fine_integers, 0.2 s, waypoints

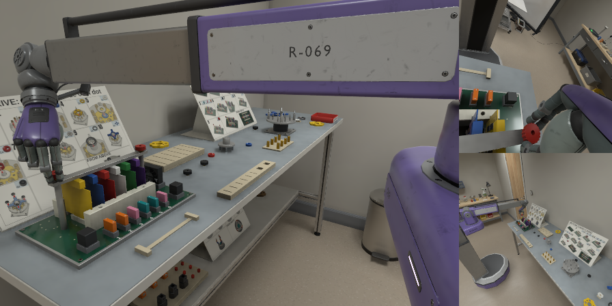R 751 -110 143, 6 -7 -100, -63 77 -9, 23, tips 14 27 122, 24 65 123, 6 65 123, -8 31 78, -18 32 70. Base. Camera 229 359 394, 29 -90 -32, -95 -31 2
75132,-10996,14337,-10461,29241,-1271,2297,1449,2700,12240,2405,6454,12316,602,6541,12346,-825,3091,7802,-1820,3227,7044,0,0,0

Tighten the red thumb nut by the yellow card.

75155,-11037,14311,-7125,30348,-1330,651,1595,4028,11848,2303,6023,12218,601,6118,12094,-825,3041,7552,-1720,3177,6794,1,3,0
